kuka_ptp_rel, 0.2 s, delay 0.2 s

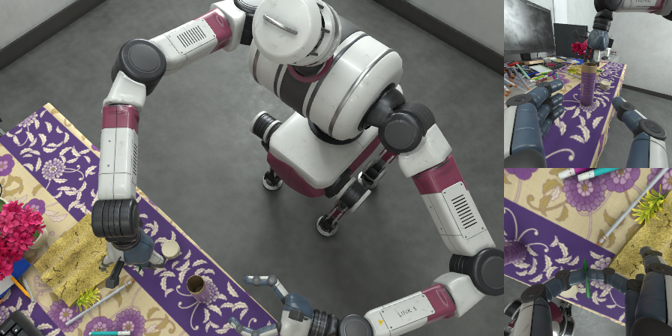R joints 148 5 64 57 -63 -73 104, 807 -21 810, 13 6 -99, 54 -84 2, 0, tips 0 -12 128, 23 83 143, 0 6 130, -23 83 143. L joints 71 66 142 104 151 37 -173, 708 214 836, 44 -90 -7, -90 -44 0, 75, tips 0 47 145, 23 -45 147, 0 -45 147, -23 -45 147. Torso joints 7. Camera 790 326 1757, -32 -31 -90, -68 73 -1

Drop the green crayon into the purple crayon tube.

R: PTP_REL {A1 1.02, A2 3.81, A3 2.12, A4 7.34, A5 -3.16, A6 6.79, A7 1.66}
L: PTP_REL {A1 -0.20, A2 0.01, A3 0.06, A4 -0.01, A5 0.09, A6 0.03, A7 -0.14}
L: GRIP(75.3)
